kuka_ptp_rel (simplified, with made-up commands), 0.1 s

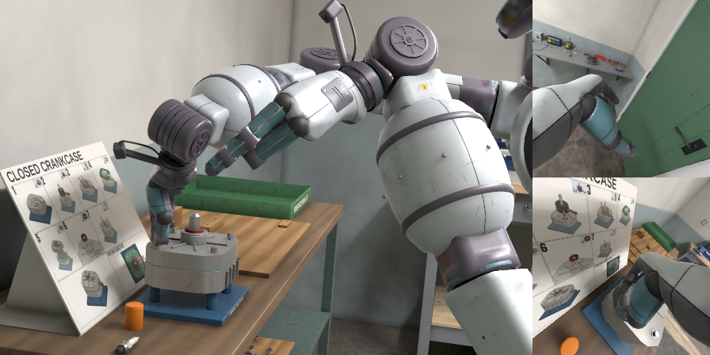R joints 124 0 -104 74 77 -106 139, 778 130 983, -1 2 -100, 38 -93 -2, 0, tips 23 43 133, 27 70 137, 8 54 85. L joints 36 56 33 139 25 -115 109, 532 589 1231, 79 5 -61, 9 -100 4, 68, tips 21 2 153, 21 -118 155, 9 -54 93. Torso joints 440. Base. Camera 272 1553 1380, 21 -96 -17, -97 -23 7

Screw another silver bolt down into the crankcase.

R: PTP_REL {A1 0.78, A2 -2.44, A3 -1.80, A4 -5.79, A5 6.70, A6 -1.68, A7 7.83}
R: SET_thumb({thumb_x -0.3, thumb_y -1.4, thumb_z 1.3})
R: SET_index({index_x -0.3, index_y 1.8, index_z 1.3})
R: SET_middle({middle_x 0.0, middle_y 0.1, middle_z -0.9})
L: PTP_REL {A1 0.25, A2 0.11, A3 0.26, A4 -0.03, A5 0.25, A6 -0.13, A7 -0.09}
L: GRIP(67.8)
SET_torso({t1 -1.9})
